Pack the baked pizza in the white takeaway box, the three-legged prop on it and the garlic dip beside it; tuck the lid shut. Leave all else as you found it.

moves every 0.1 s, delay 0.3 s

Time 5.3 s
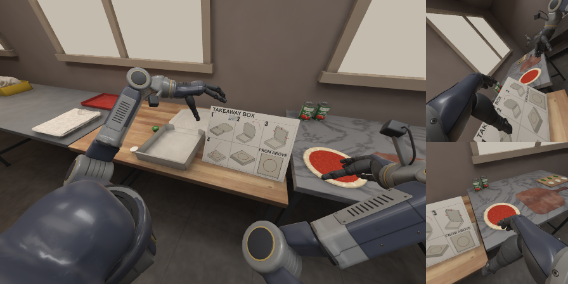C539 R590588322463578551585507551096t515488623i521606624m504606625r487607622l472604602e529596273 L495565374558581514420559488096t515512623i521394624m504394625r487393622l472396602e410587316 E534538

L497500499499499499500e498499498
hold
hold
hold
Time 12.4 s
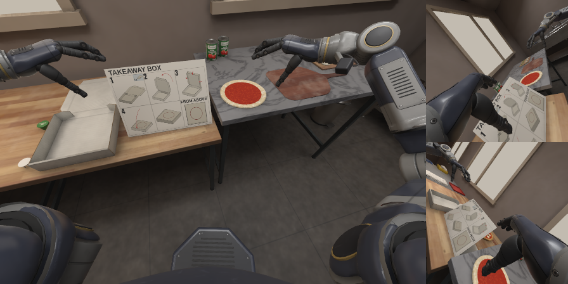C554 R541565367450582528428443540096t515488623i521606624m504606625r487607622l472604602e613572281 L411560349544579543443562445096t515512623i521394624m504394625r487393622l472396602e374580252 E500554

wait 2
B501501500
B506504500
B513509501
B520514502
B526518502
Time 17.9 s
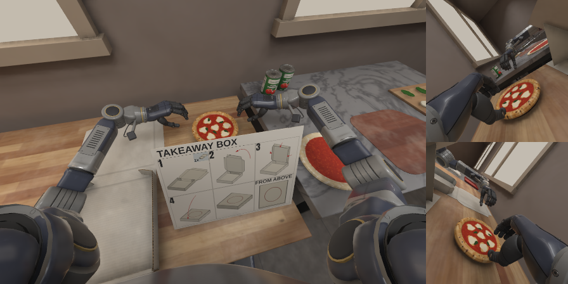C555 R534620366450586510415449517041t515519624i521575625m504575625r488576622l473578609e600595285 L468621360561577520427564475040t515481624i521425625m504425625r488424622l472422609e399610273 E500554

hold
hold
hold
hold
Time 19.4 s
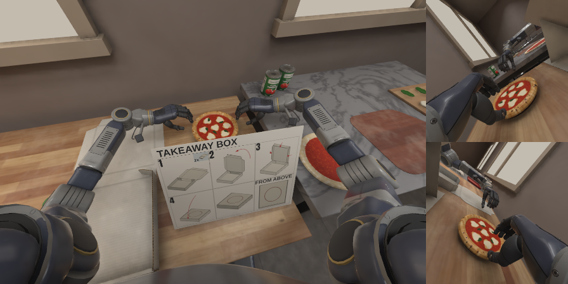C555 R533626366452587509414451516041t515519624i521575625m504575625r488576622l473578609e598597286 L470627362561576520427564476041t515481624i521425625m504425625r488424622l472422609e401612274 E500554

R493519501500500499500 L508516502
R494516500 L508514502
R494514500 L508512501
R495511500 L507510501
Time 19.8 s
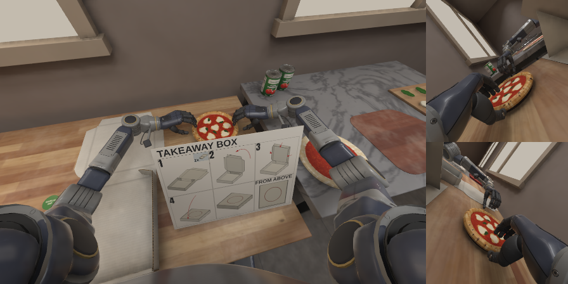C555 R530636367453588509413453516041t515519624i521575625m504575625r488576622l473578609e595599287 L474636363561576520427565476041t515481624i521425625m504425625r488424622l472422609e405614275 E500554

R496507499 L505507501
R498504499 L503504500
hold
R499502499 L501501499499500500500
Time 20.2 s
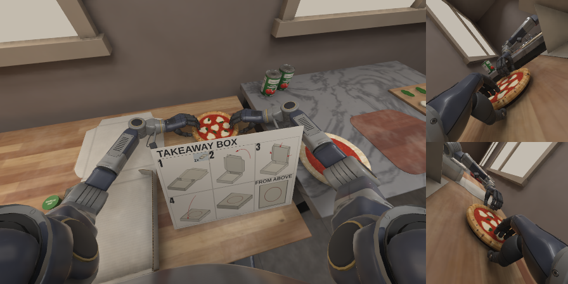C555 R528641367454588509413453516041t515519624i521575625m504575625r488576622l473578609e593601288 L477640364562576520428565476040t515480624i521425625m504425625r488424622l472422609e407615276 E500554

Rt500499500 Lt500503501
L501501499500500500500
Rt500503500i500496500m500497500r500496500l500496500 Lt500498501i500504500m500504500r500504500l500504500
Rt500504500i500495500m500496500r500495500l500495500 Lt500496500m500505500r500505500l500505500
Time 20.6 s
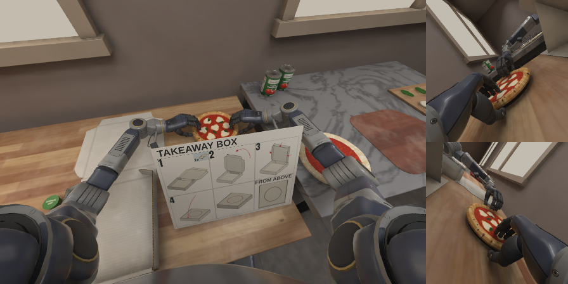C555 R528641367454588509413453516040t515520624i521575625m504575625r488576622l473578609e593601288 L477640364561576520428564476039t515479624i521425625m504425625r488424622l472422609e407615277 E500554

Ri500495500m500496500r500495500l500495500 Lt500496500i500505500m500505500r500505500l500505500
Rt500503500i500495500m500496500r500495500l500495500 L500500499t500496500i500504500m500505500r500505500l500505500
Rt500502500i500495500m500496500r500495500l500495500 Lt500496500i500504500m500505500r500505500l500505500
Rt500502500i500495500m500496500r500495500l500495500 Lt500496500i500504500m500505500r500505500l500505500
Rt500503500i500495500m500496500r500495500l500495500 Lt500496500i500504500m500505500r500505500l500505500
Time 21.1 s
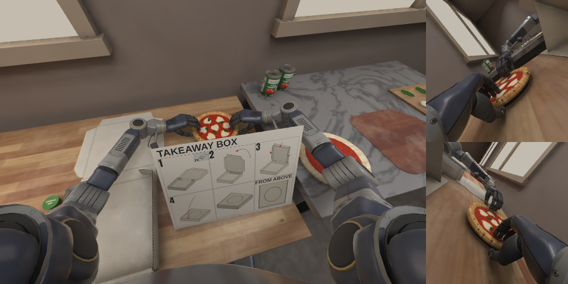C555 R528642367454588509413453516031t515524624i521570625m504570625r488570622l473572609e593601288 L478641364561576520427564476030t515475624i521430625m504430625r488430622l472427609e408615276 E500554

Ri500495500m500496500r500495500l500495500 Lt500495500i500505500m500505500r500505500l500505500
Rt499503500i500494499m500496500r500494500l500495500 Lt500495500i500505500m500505500r500505500l500505500
Rt499504500i500493499m500495500r500494500l500495500 Lt500495500i500505500m500505500r500505500l500505500
Rm500495500r500493499l500495500 Lt500494500i500505500m500506500r500505500l500505500
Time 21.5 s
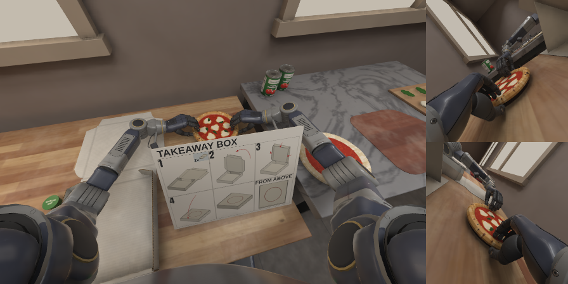C555 R528642367454588509413453516024t516527624i521565626m504566625r488564622l472566609e593602288 L478641364561576520428565476020t515471625i521435625m504437625r488436622l472434609e408615276 E500554

Rt500505500i500494500m500494500r500492499l500495500 Lt499493500i500506500m500506500r500506500l500505500
Rt500505500i500494500m500494500r500492499l500495500 Lt499491499i500506500m500507499r500506499l500505500
Rt500506500i500493499m500493499r501498499l500495500 Lt500496499i500508500m500508499r500507499l501505500
Rt500507500i500491499m500492499l500495500 Li500509499m500508499r500507499l501506500
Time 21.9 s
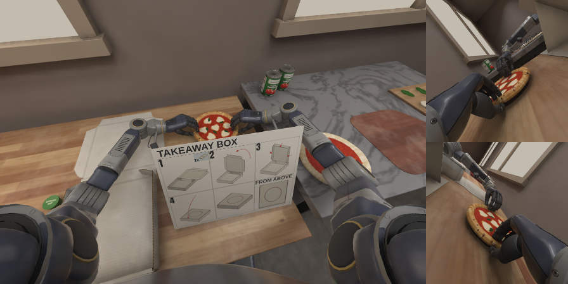C555 R528641367453588509413453516018t515528624i521561626m504562626r487560623l472559609e593602288 L478641364561576520428565476013t515469626i521440626m504441626r487442622l472441609e408615276 E500554

Rt500503499m500497498l500495500 Li500511497m500503498r500507499l500505500
Rt500509498i499493498m500494498r500497499 Lt500488497i499507497m500504497r501507499l500505500
Rt501515496i499491497m500492497 Lt501483496i499508497m501505497
Lt501482495r501504498
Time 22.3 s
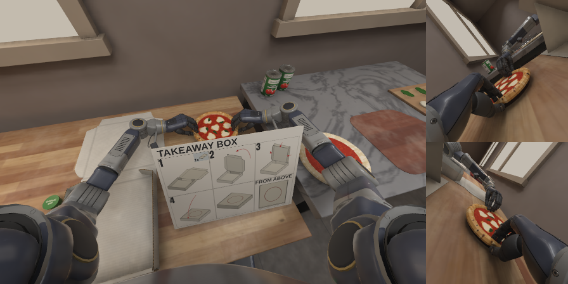C555 R528641367453588509414452516013t515530626i522558627m504559627r488559622l472553609e593602288 L478640364562576520428565476009t515470626i522445627m504446627r487447623l473448609e408615277 E500554

Rm501492497 Lr501504498
R501502499i499491497 Lm500505498
hold
Lt500487496
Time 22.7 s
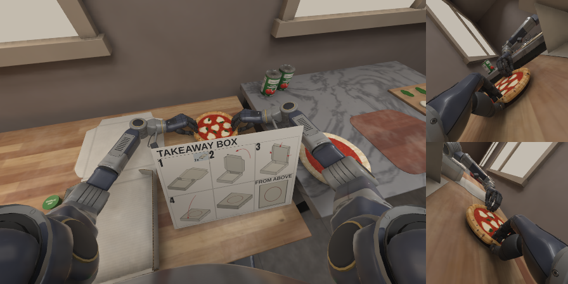C555 R528641367453588509414452516009t515534625i521556627m504559627r487558622l472550609e593602288 L478640364562576520428565476004t516465625i522445627m504446626r487449623l472452609e408615277 E500554

R501501499
hold
hold
Rr500498499
R501500499
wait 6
R501498500500500500500l500499500 L500499500
R501496500500500501500 L500497500
R500491499501500502500 L501492500
R500486498501500503500 L501486499
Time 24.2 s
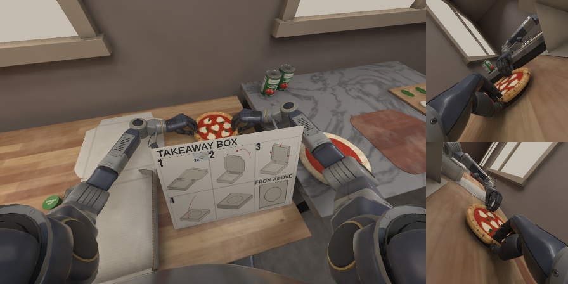C555 R528641367454588509413453516008t515534625i521556627m504558627r487557622l472550609e593601288 L478640364562576520428565476004t516465625i522446627m504446626r487449623l472452609e408615277 E500554

R500481499501500504500 L501481499e493493503
R500477499501500504500 L501478499e492491505
R499475499500500503500 L501474500e493490505
R498473499500500503500 L502472500500500501500
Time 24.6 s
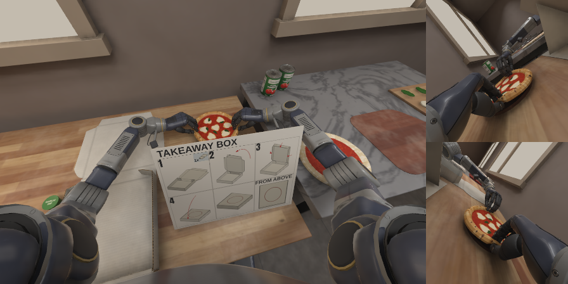C555 R528637367451586509415450516007t515535625i521555626m504558627r487556621l472549609e594601287 L478636364561576520428565476004t516465625i522446627m504446626r488451622l472452609e406614277 E500554

R498470499501500503500e505491503 L502470500
R499468499501500503500e506489503 L502469499500500501500
R499468499e505489504 L502468499
R498469499500500502500e503490504 L502468500500500501500
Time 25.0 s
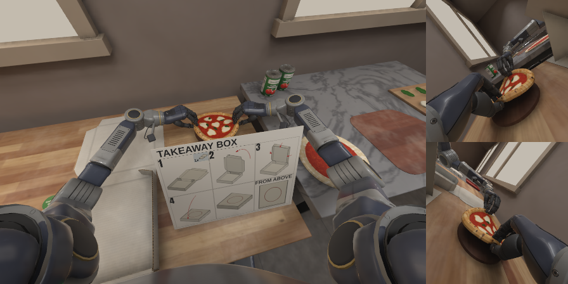C555 R527626367446584510418445515006t515535624i521555626m504557627r487556621l472549609e596599287 L479625364561577520427564476003t515465625i522446627m504446626r488452622l472452609e402609279 E500554

R498472499500500502500e502491504 L502471500
R498475499501500502500e502492504 L502475500
R499482499501500502500 L502482499500500500500
R499488499 L501489499
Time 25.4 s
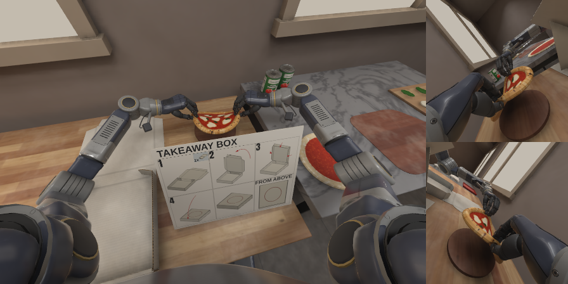C555 R526612367444582510419443515005t515535624i521555626m504556627r487556621l472549609e598594289 L480612365559578519426562476003t515464625i522446627m504446626r488452621l472452609e399603282 E500554

L500494499
R499498498
hold
hold
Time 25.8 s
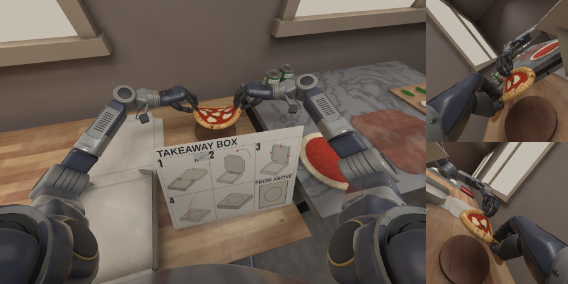C555 R526605367442581511420441515005t515535624i521555626m504556626r487556621l472549609e599592289 L480605365559578519426562476003t515464625i522446627m504446626r488452621l472452609e398600284 E500554

hold
hold
hold
hold
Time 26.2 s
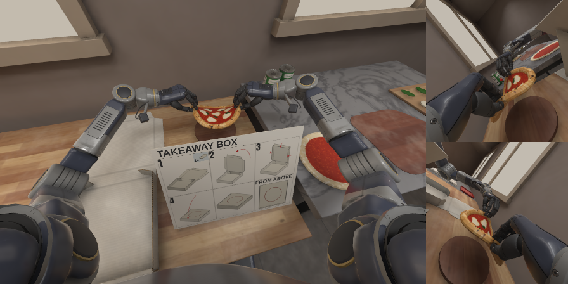C555 R526605367442581511420441515005t515535624i521555626m504556626r487556621l472549609e599592289 L480605365559578519426562476003t515464625i522446627m504446626r488452621l472452609e398600284 E500554

hold
hold
hold
hold
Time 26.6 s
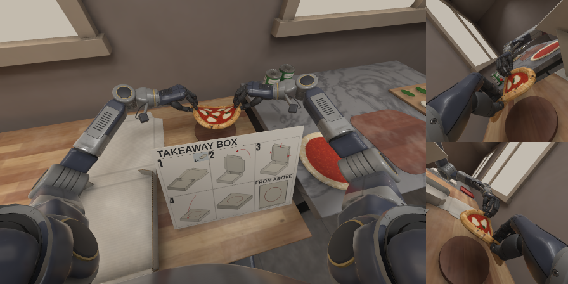C555 R526605367442581511420441515005t515535624i521555626m504556626r487556621l472549609e599592289 L480605365559578519426562476003t515464625i522446627m504446626r488452621l472452609e398600284 E500554

R500494499 L500494499500500501500
R500487499 L500487499
R500476499 L500477498500500501500
R500467498e504483506 L500468498e493479509
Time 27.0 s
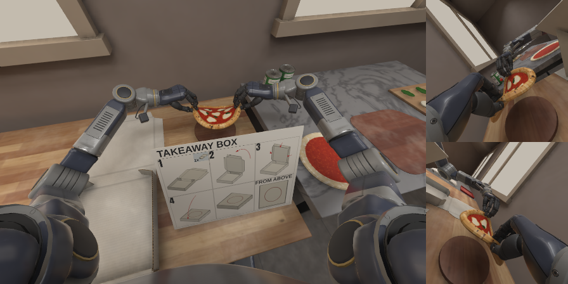C555 R526605367442581511420441515005t515535624i521555626m504556626r487556621l472549609e599592289 L480605365559578519426562475003t515464625i522446627m504446626r488452621l472452609e398600284 E500554

R500461498e504479507 L500460499500500501500
R501458498e503478508 L499458499499499501500
R500459499e501479508 L500459499499500501500
R500464499e500481507 L500464499500500501500
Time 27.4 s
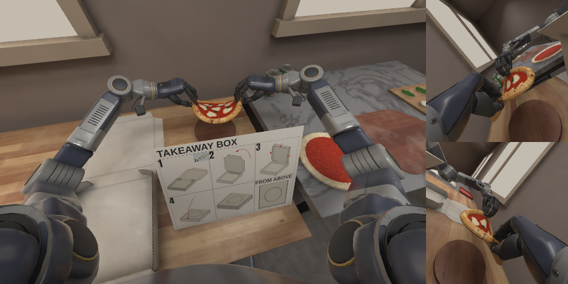C555 R526594367442581511420441514005t515535624i521555626m504556626r487556621l472549609e600586291 L480594365558579519425561475003t515464625i522446627m504446626r488452621l472452609e395591287 E500554

R500474499e499486506 L500474499
R500484498e499491504 L500484498
R500492498 L500492499500500500500
hold
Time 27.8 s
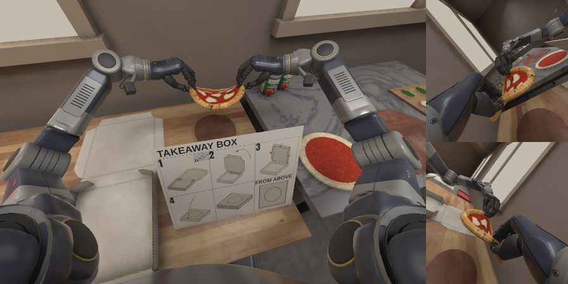C555 R526578367442581511420441514005t515535624i521555626m504556626r487556621l472549609e601578293 L480578365556581519424559474003t515464625i522446627m504446626r488452621l472452609e393582291 E500554

R500499499 L500499499
hold
hold
R500496498 L500496498
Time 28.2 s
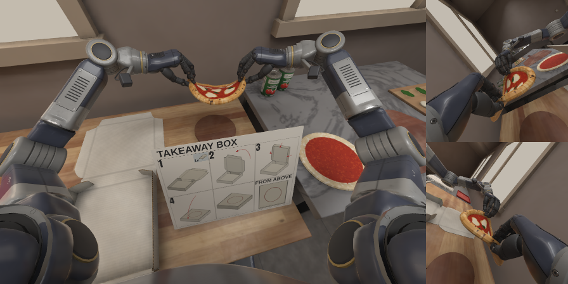C555 R526576367442581511420441515005t515535624i521555626m504556626r487556621l472549609e601577294 L480576365556581518424559474003t515464625i522446627m504446626r488452621l472452609e393581291 E500554

R500489498e499490501 L500489498e502491502
R500481499e499480501 L500480498e502482502
R500475499e499476502 L500475498e502477502
R501473498e498477502 L500473498e502476503
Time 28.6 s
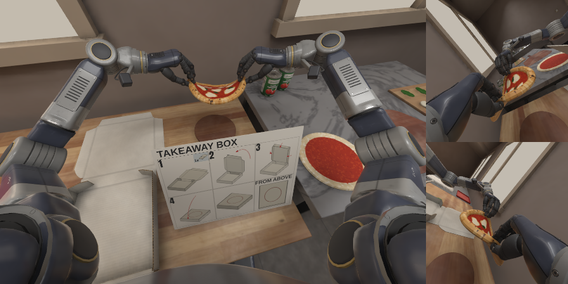C555 R526575367442581511420441515005t515536624i521555626m504556626r487556621l472549609e601576294 L480575365556581518424559474003t515464625i522446627m504446626r488452621l472452609e393580291 E500554

R500474498e498477502 L500474499e502476503
R500478499e499478501 L500478499e502478502
R500484499e499481500 L500485499e501482500
Re499490500 L499492499
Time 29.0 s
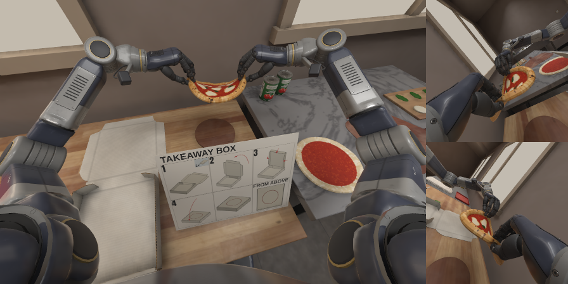C555 R526574367442581511420441515005t515536624i521555626m504556626r487556621l472549609e601575294 L480573365556581518424559474003t515464625i522446627m504446626r488452621l472452609e394579292 E500554

R500498498
hold
hold
hold
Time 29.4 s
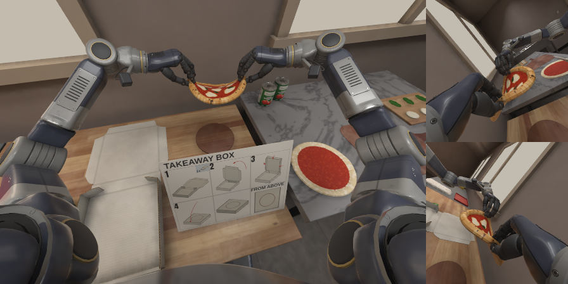C555 R526576367442581511420441514005t515536624i521555626m504556626r487556621l472549609e601577294 L480575365556581518424559474003t515464625i522446627m504446626r488452621l472452609e393581291 E500554

hold
L500499498 B498502500
B492508501
B486514502
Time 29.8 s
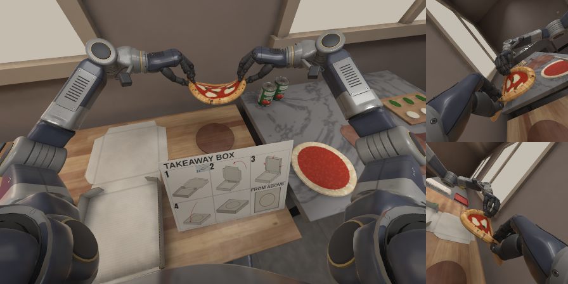C555 R526575367442581511420441515005t515536624i521555626m504556626r487556621l472549609e601577294 L480575365556581518424559474003t515464625i522446627m504446626r488452621l472452609e393581291 E500554

B479520503
B473526503
B468532504
B464537505
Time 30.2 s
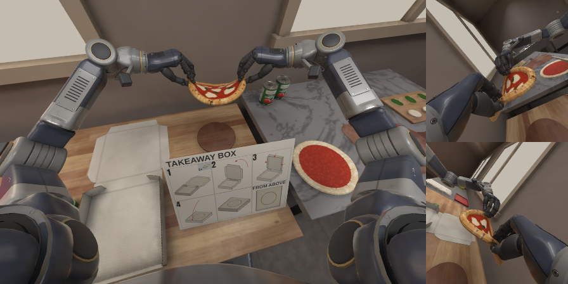C555 R525576367442581511421441515005t515536624i521555626m504556626r487556621l472549609e599577291 L480575364556581518423559474003t515464625i522446627m504446626r488452621l472452609e391581288 E500554

B460540505
L499499499 B456543505
B454546506
B452548506
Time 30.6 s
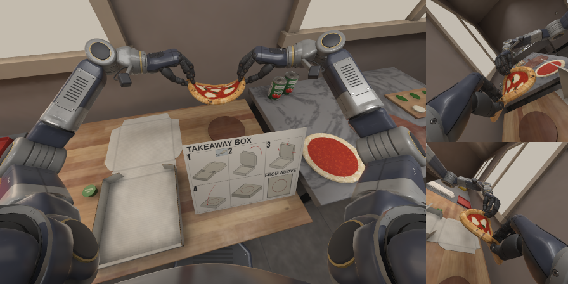C555 R526575367442581511421441515005t515536624i521555626m504556626r487556621l472549609e599577291 L480575364556581518424559474003t515464625i522446627m504446626r488452621l472452609e390581288 E500554

B451549506
B450549506
B452548507
B454546506
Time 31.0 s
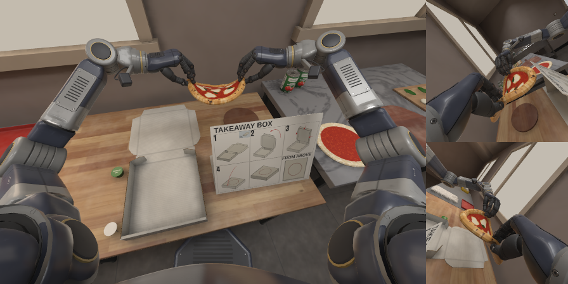C555 R526575367442581511420441514005t515536624i521555626m504556626r487556621l472549609e598577291 L480575364556581518424559474003t515464625i522446627m504446627r488452621l472452609e390581288 E500554

B456543506
B459540505
B463537505
B468532504
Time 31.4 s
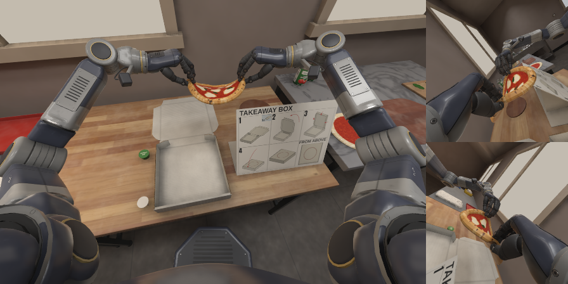C555 R526575367442581511420441514005t515536624i521555626m504556626r487556621l472549609e599577292 L480575365556580518424559474003t515464625i522446627m504446626r488452621l472452609e392581289 E500554

B473526503
B479521502
B485515502
B492508501
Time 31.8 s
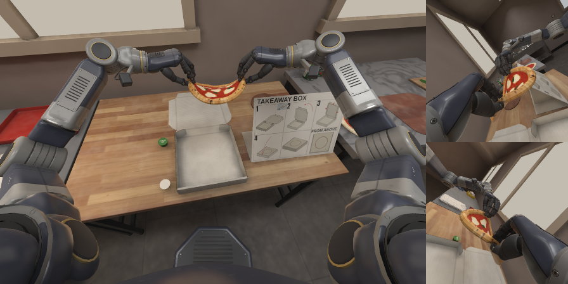C555 R526575368442581511420441514005t515536624i521555626m504556626r487556621l472549609e601577293 L480575365557580518424559474003t515464625i522446627m504446627r488452621l472452609e393581291 E500554

hold
hold
hold
hold
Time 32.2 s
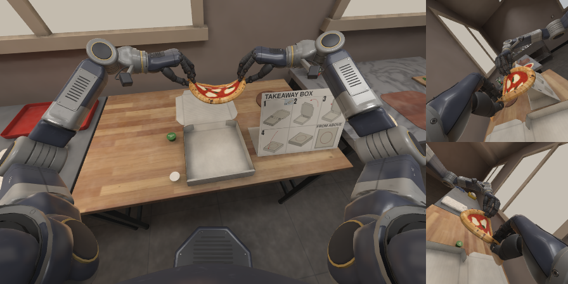C555 R526575368442581511420441514005t515536624i521555626m504556626r487556621l472549609e602577295 L481575365557580518424559474003t515464625i522446627m504446626r488452621l472452609e395581293 E500554

hold
hold
hold
hold
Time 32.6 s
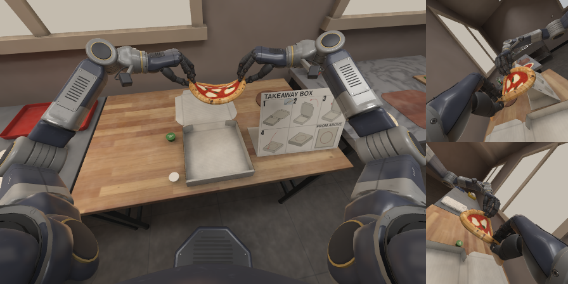C555 R526575367442581511420441515005t515536624i521555626m504556626r487556621l472549609e601577293 L480575365556581518424559474003t515464625i522446627m504446626r488452621l472452609e393581291 E500554

hold
hold
R499503494500502499500 L500503497500502501500
R499509489500504498500 L499509495500504502500
